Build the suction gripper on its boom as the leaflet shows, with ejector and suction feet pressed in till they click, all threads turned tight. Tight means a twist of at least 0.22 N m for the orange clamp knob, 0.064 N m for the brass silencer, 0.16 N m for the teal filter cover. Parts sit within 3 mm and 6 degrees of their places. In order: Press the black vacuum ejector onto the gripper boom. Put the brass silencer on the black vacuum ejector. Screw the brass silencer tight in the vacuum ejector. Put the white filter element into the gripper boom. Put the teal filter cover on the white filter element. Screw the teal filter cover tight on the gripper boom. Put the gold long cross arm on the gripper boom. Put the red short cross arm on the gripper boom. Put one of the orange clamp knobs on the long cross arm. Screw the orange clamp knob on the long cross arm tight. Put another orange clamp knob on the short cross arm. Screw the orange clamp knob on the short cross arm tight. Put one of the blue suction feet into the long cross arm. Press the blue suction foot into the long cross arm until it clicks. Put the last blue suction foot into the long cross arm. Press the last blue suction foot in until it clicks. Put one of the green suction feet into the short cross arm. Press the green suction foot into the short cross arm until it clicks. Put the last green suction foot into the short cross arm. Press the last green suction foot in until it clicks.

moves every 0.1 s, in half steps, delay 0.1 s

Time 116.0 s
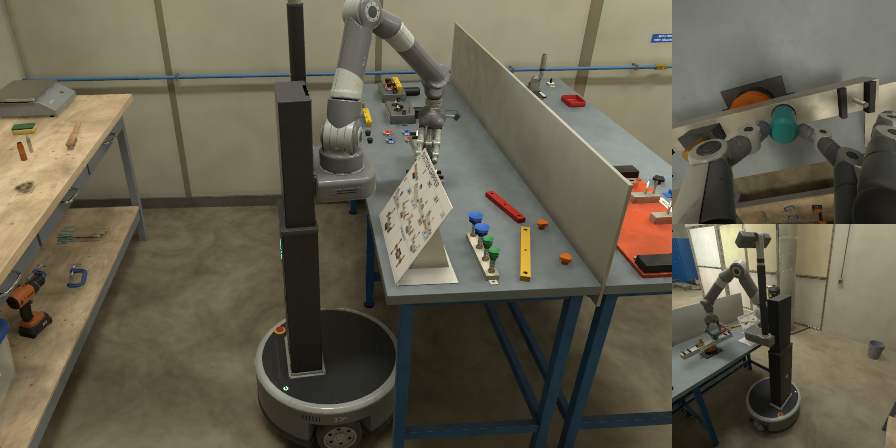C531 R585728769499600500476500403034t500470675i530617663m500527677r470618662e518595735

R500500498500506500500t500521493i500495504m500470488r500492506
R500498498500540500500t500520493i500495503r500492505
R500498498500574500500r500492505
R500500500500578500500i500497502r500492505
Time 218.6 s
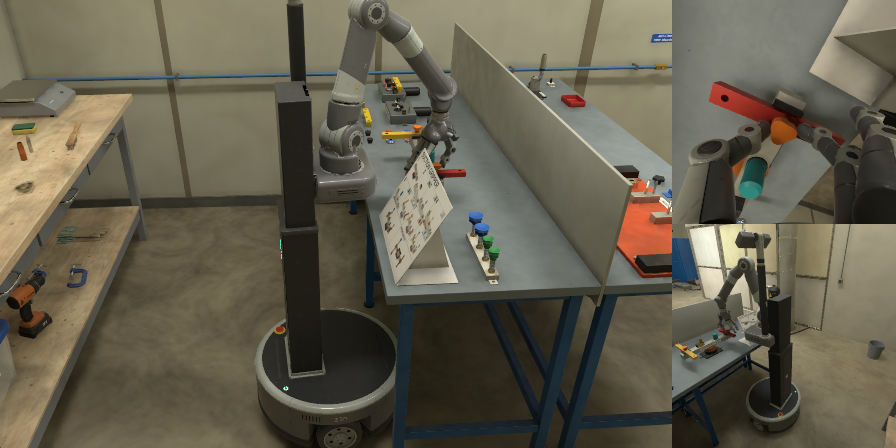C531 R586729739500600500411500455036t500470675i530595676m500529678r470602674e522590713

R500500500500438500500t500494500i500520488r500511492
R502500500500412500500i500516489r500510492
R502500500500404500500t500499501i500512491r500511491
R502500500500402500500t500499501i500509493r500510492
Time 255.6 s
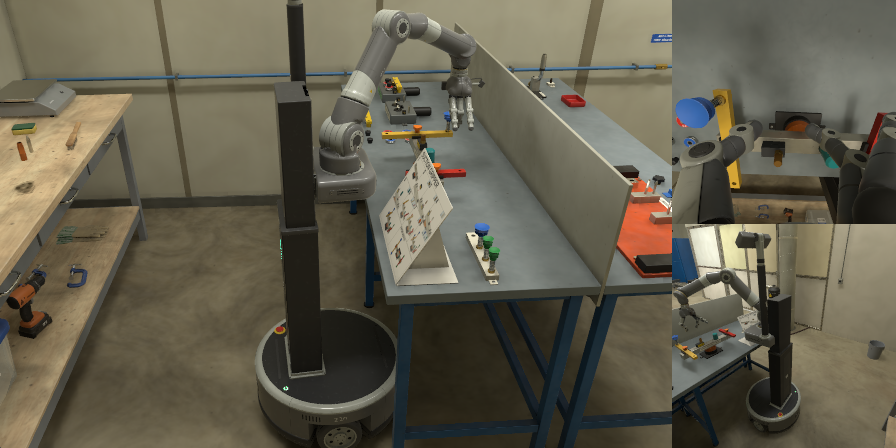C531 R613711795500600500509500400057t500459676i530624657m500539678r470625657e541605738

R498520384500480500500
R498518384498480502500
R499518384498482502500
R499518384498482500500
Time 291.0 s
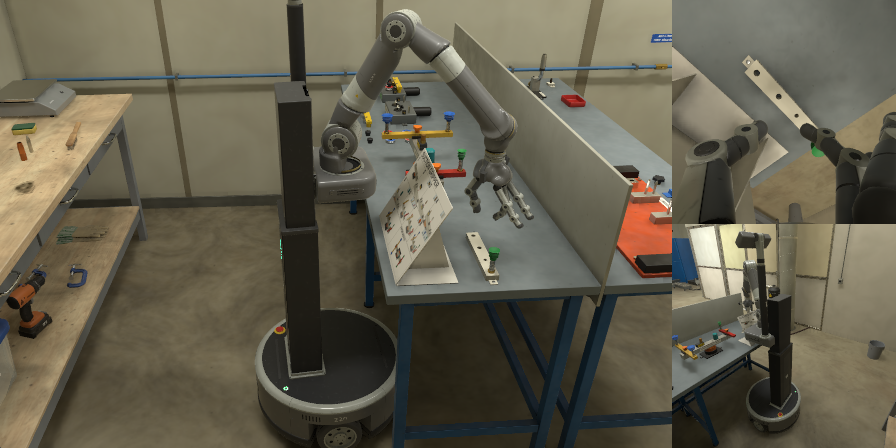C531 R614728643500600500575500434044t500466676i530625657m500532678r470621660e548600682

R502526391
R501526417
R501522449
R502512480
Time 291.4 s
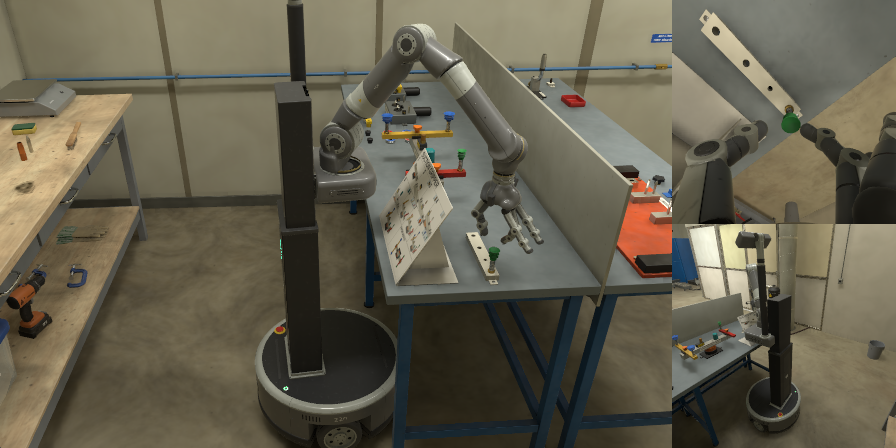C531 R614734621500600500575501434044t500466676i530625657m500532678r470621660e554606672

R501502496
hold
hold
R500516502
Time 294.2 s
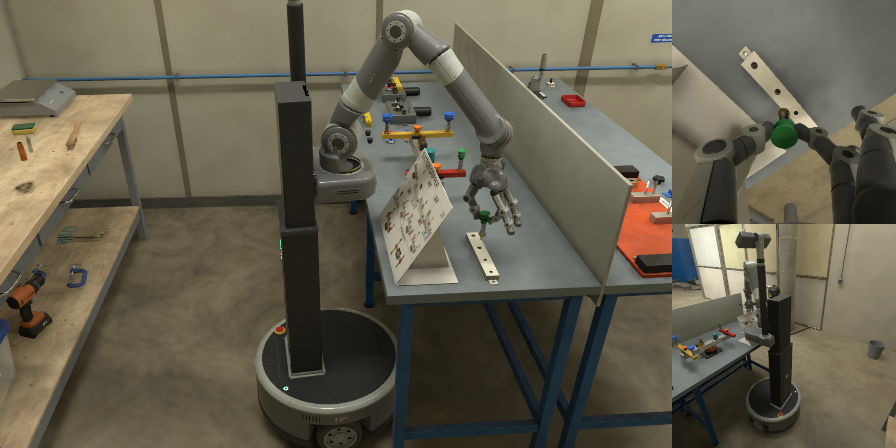C531 R610729650501600499577498436023t500476675i530595676m500522677r470602674e543597687

R485470613500496500500
R487470614500494500500r500498501
R487470614
R485470613502496502500
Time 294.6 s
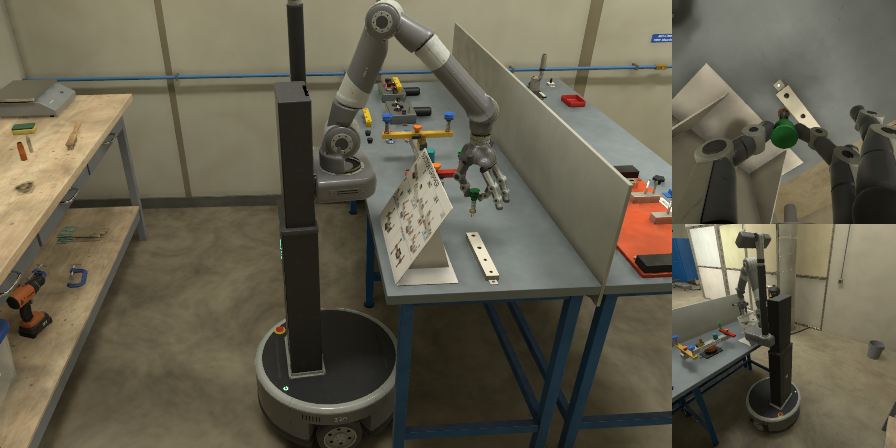C531 R607723675502600498579498439023t500476675i530595676m500522677r470599675e531591695

R479470612502494502500
R473472611500494500500
R460474606500492500500
R446476602502490500500
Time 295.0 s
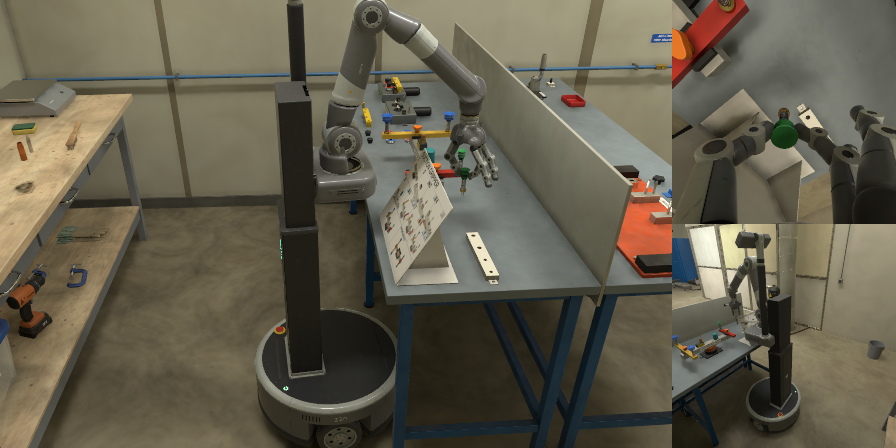C531 R602716700502600498581498442023t500476675i530595676m500522677r470598675e521589699

R434480591502488500500
R423482583502488500500
R412486577502486500500
R405488570500484502500
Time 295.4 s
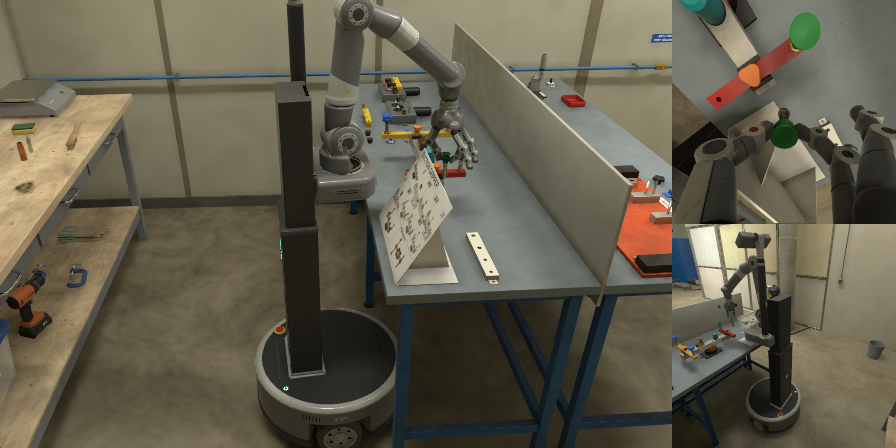C531 R588712721502600498586497449023t500476675i530595676m500522677r470598676e508587699

R407490564500486502500
R416494557502486502500
R442512540502490502500
R472526521
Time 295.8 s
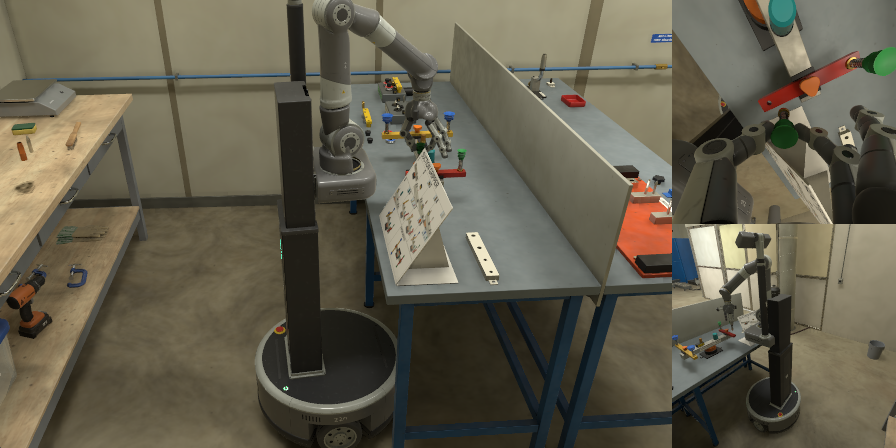C531 R566710736503600498592496460023t500476675i530595676m500522677r470598676e494587695

R493522507
hold
hold
R500498500502498500500
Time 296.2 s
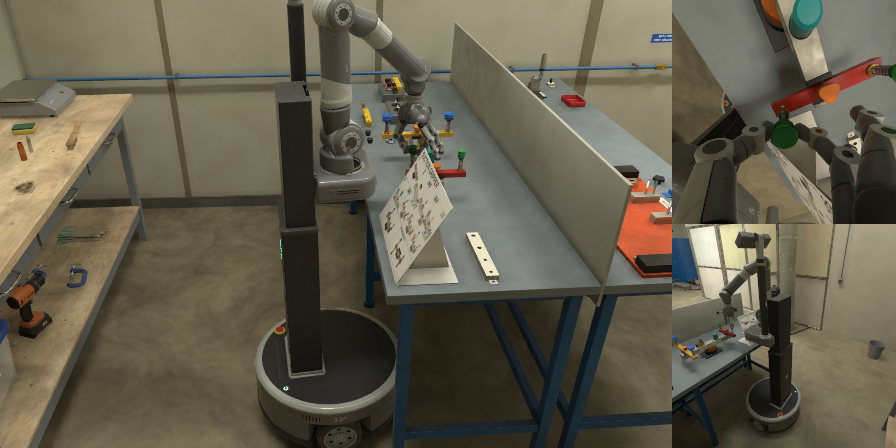C531 R564713738502600498592497460023t500476675i530595676m500522677r470598676e495587695

hold
R500500500500500500500
hold
hold
hold
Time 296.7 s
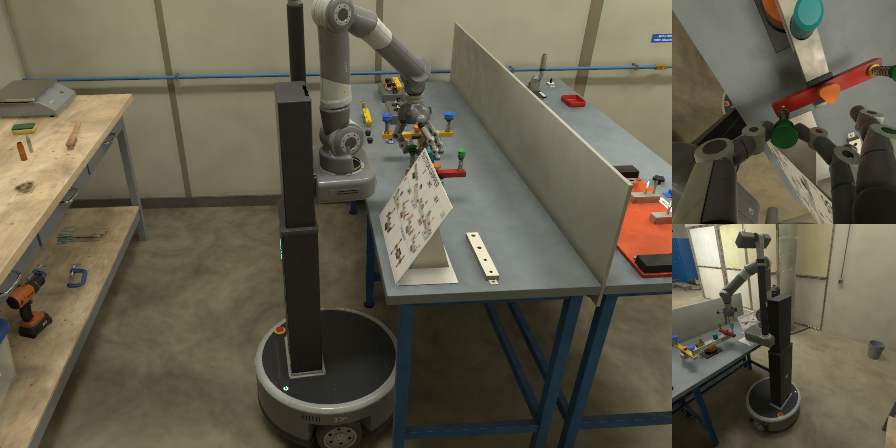C531 R564713738502600499592498461023t500476675i530595676m500522677r470598676e495587695

R500502500
R500506500502500500500
R500506500
R500506498
R500508498
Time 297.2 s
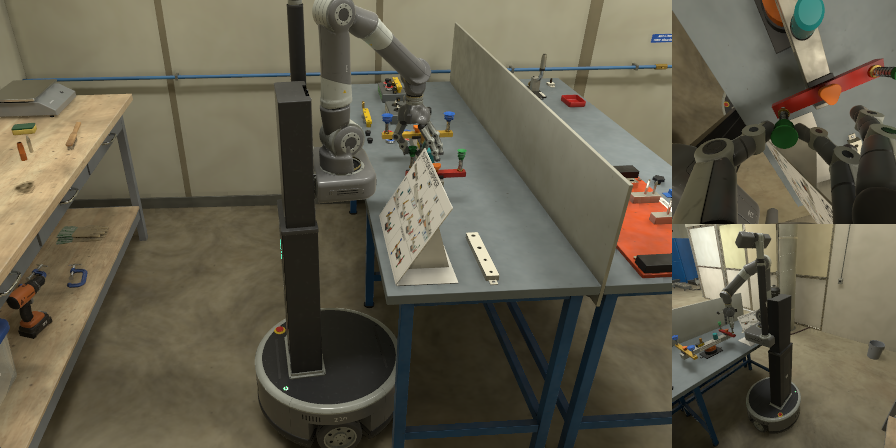C531 R564715738502600500592498461023t500476675i530595676m500522677r470598676e496587696

R500510500
R500510500
R498508500
R500508500
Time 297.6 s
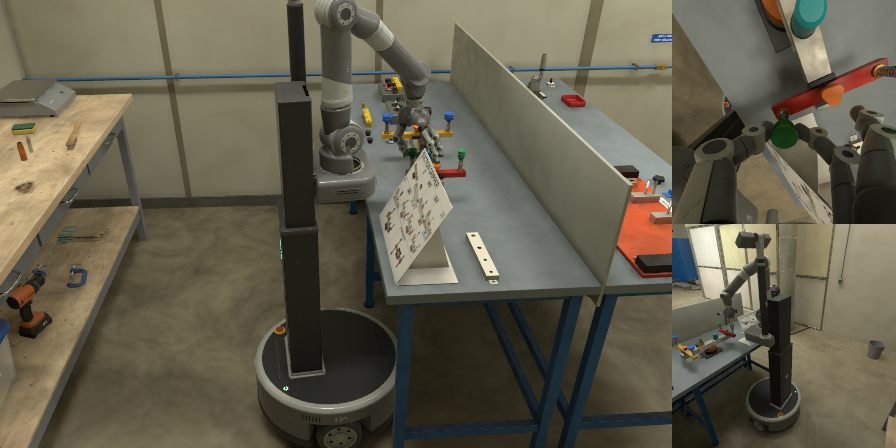C531 R564717738502600500592498461023t500476675i530595676m500522677r470598676e497586696

R500510500
R500510500
R500508500
R500508500
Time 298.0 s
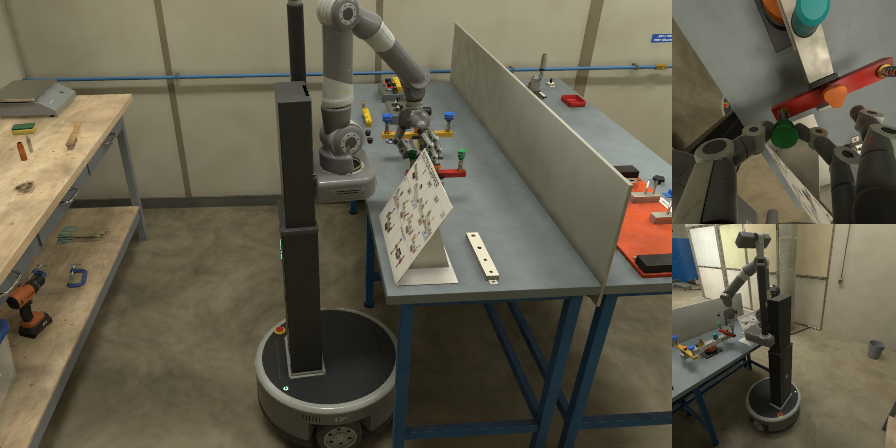C531 R564719738502600500592498461023t500476675i530595676m500522677r470598676e499586697

R500508500
R500500500
hold
hold
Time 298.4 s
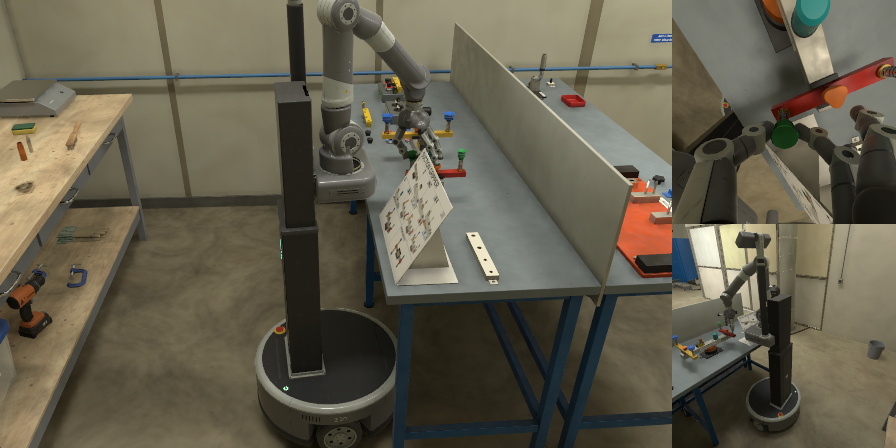C531 R564719738502600500592498461023t500476675i530595676m500522677r470598676e499586697

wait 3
Rt500518493m500471487
Rt500508498m500487496
Rt500499500m500500501
Rt500498500m500502500
Rt500497500m500502500
Rt500496500m500503499
Rt500492500i500512494m500508500r500511494
R500496500i500520489m500507500r500516490
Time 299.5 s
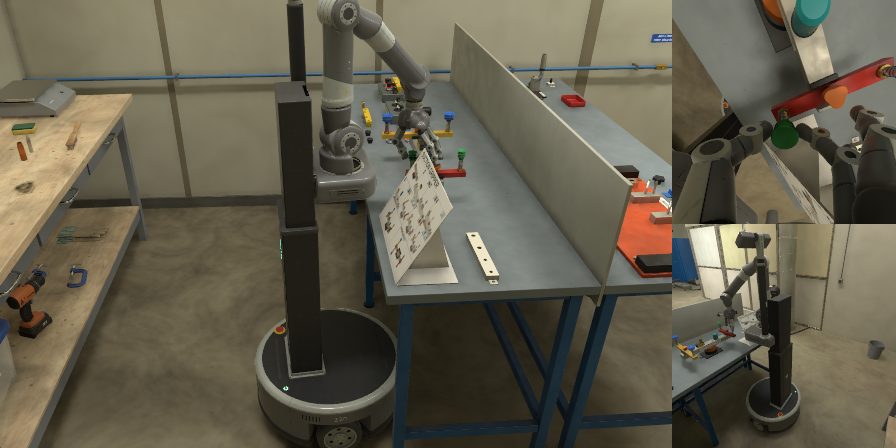C531 R564719738502600500592498461034t500471675i530597675m500528678r470600675e499586697

R500480500500500502500i500520488r500516490
R500464500502500502500t500504500i500519486m500496500r500518486
R502458498502500502500t500504500m500496500
R502462498m500496500
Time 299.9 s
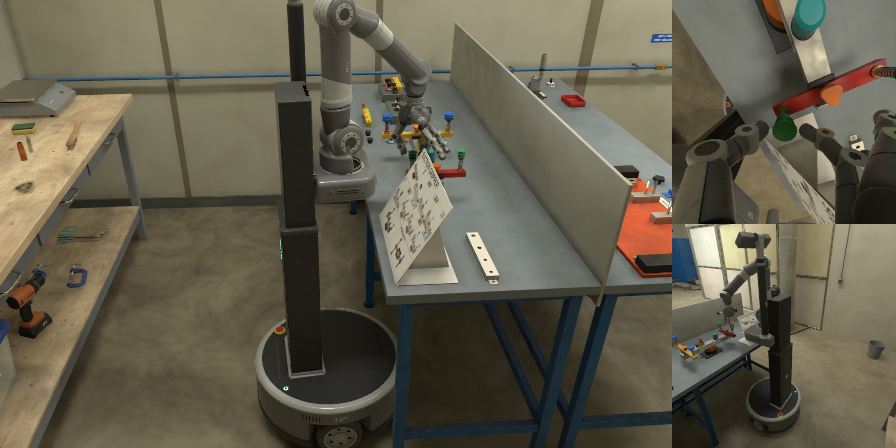C531 R564714738501600500592499461038t500468675i530620661m500530678r470619662e496587696

R504478501t500504500m500496500
Rm500496500
Rt500503500m500496500
Rt500503500m500496500
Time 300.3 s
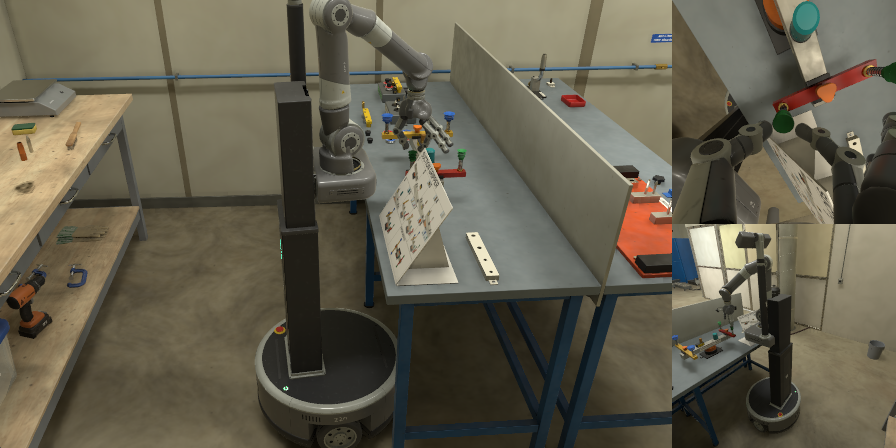C531 R565710738500600500592500461028t500473675i530624657m500525678r470624657e494587695

Rt500503501m500496501
Rt500503501m500496501
R500506500t500504501m500495500
R500510500t500505500m500494499
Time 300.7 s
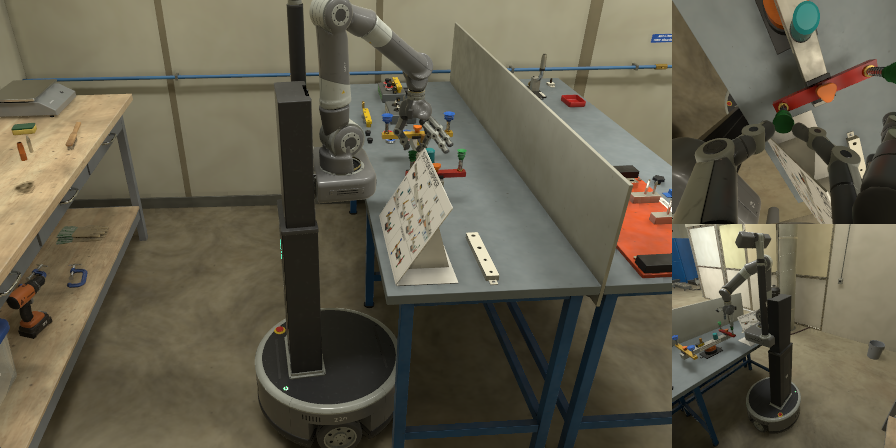C531 R565710738500600500592500461022t500476676i530624657m500521679r470624657e494587695

R500512500t500505500m500494500
R500512500t500506500m500495500
R498514498t500505500m500500501
R496518499t500506500
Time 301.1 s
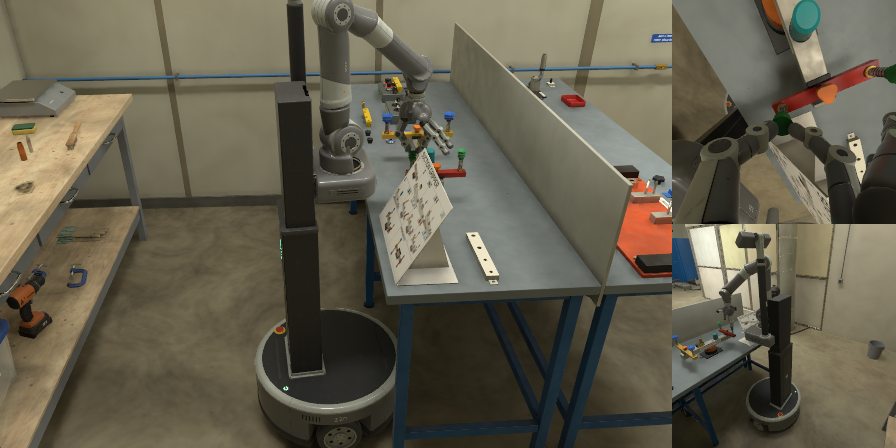C531 R565711738501600500592500461013t500480676i530624657m500516678r470624657e495587695

R498518500t500506500
Rt500506500m500499500
Rt500506500
Rt500507499
Rt500507499m500498500
Rt500505499
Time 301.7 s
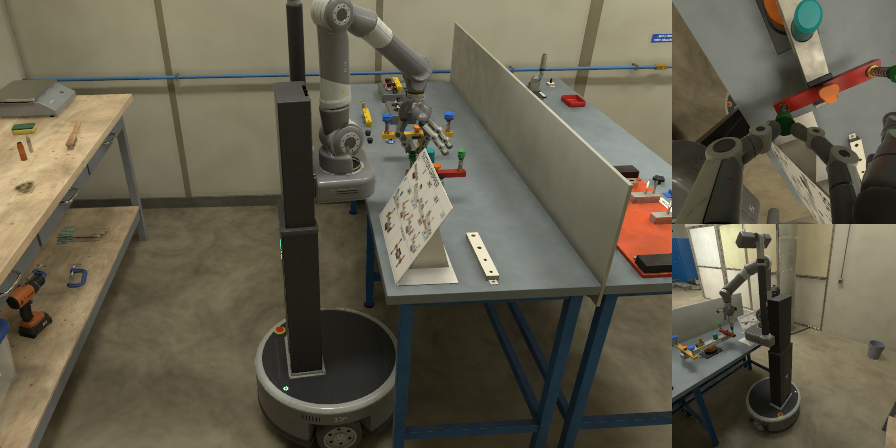C531 R564712738500600501592500461012t500484677i530624657m500520679r470624657e495587695

R502514498t500506498i500499501m500492498r500499501
R502492498t500509496i500494505m500487495r500495504
R506460503t500510496i500493506m500485495r500493505
R512422525t500490504i500496503m500505502r500496503
R518402544t500448509i500503498m500546509r500502498
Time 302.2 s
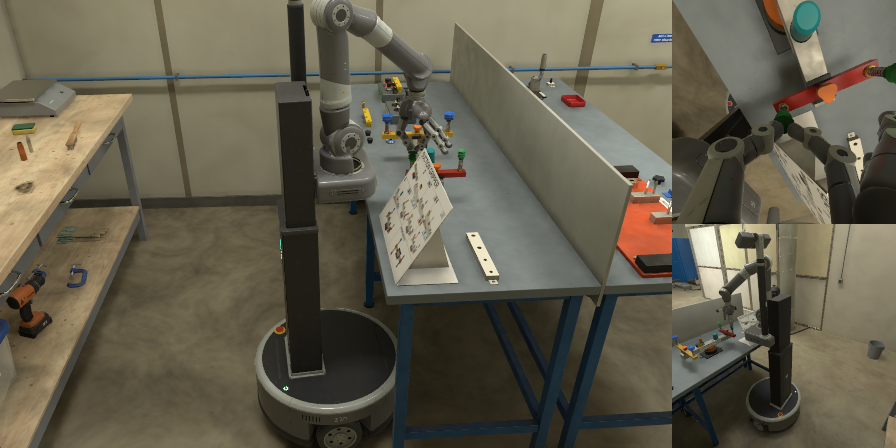C531 R565706739500600500592500461000t500490675i530619662m500510675r470619661e492587694

R524396555t500429505i500506495m500574504
R526400558t500433496m500560498r500504498
R520422546i500502498m500538493
R513450531t500478493i500504496r500502498
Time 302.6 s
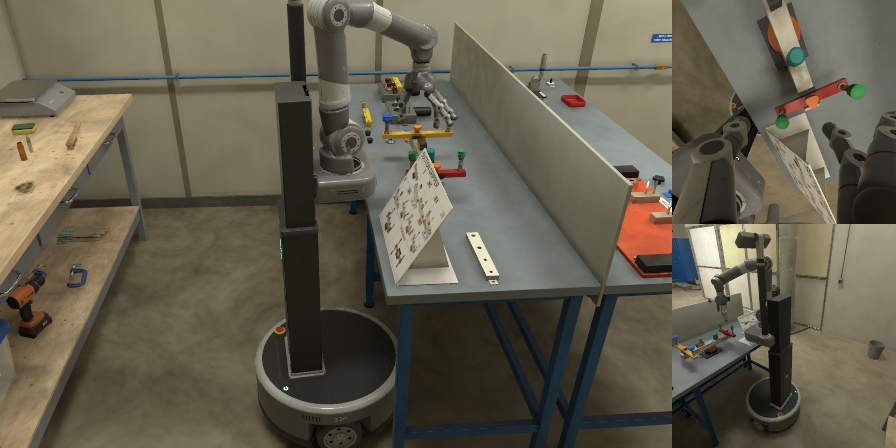C531 R570686749501600500592499461123t500429683i530622659m500575683r470622658e492587694

R507476516t500490496r500501499
R501492504m500502499
Rt500498499
hold
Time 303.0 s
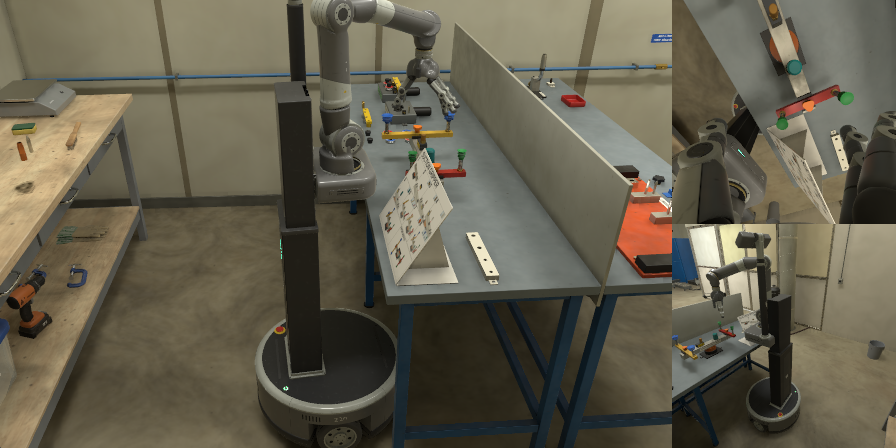C531 R571679753500600500592500461152t500408676i530622659m500590679r470625657e494587695

hold
hold
hold
hold
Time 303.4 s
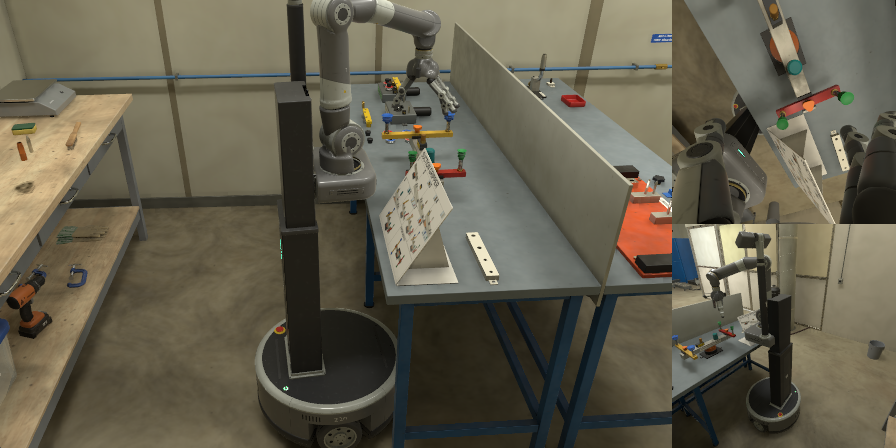C531 R571679753500600500592500461152t500407676i530622659m500590678r470625657e494587695

hold
hold
hold
hold
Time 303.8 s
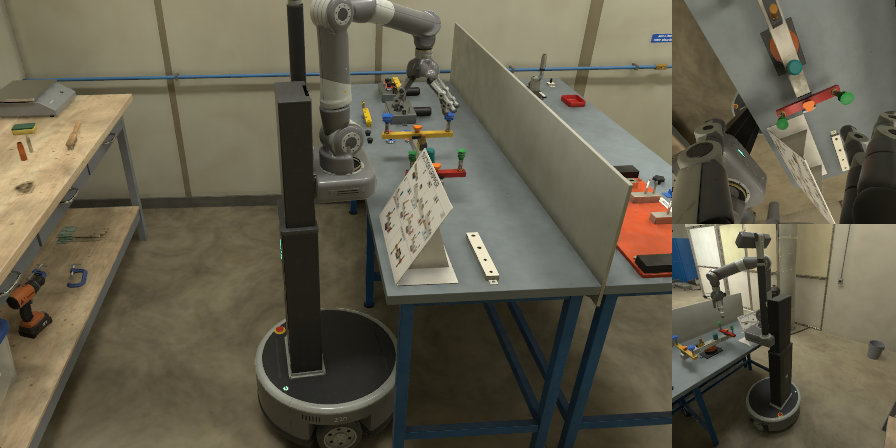C531 R571679753500600500592500461152t500407676i530622659m500590678r470625657e494587695

done
